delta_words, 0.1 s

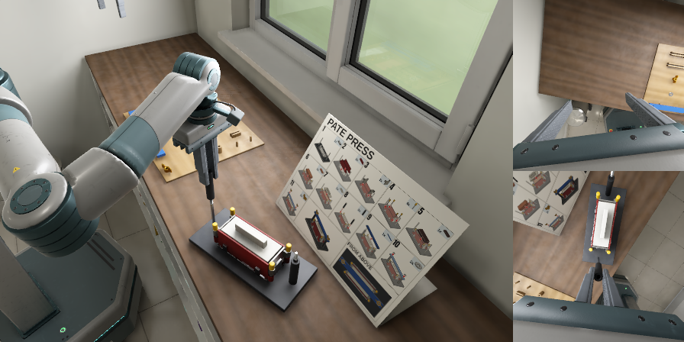R -111 589 621, 0 100 0, -63 0 -77, 18. L -558 503 1463, 0 100 0, 76 0 -65, 128. Base. Camera 795, 0 68 73, 100 0 0

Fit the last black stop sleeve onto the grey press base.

R down 7 tipaway 0 close 18 L right 0 tipaway 0 B500500500
